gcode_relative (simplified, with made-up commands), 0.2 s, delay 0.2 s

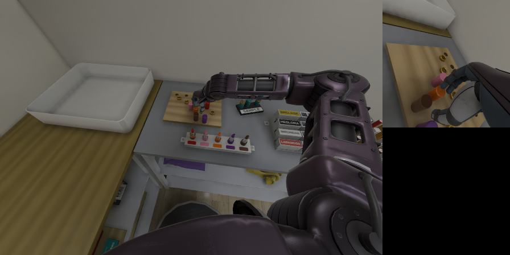R 525 -157 83, 0 1 -100, 98 21 0, 36, tips 12 15 105, 20 63 105, 5 64 105, -8 34 55, -18 33 50. Head -14 54. Camera 121 -20 526, 56 -14 -81, -25 -97 0

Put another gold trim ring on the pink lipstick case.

G91 G1 X25.4 Y-12.8 Z-13.0 A0.3 B0.2 C-6.5 S36.1
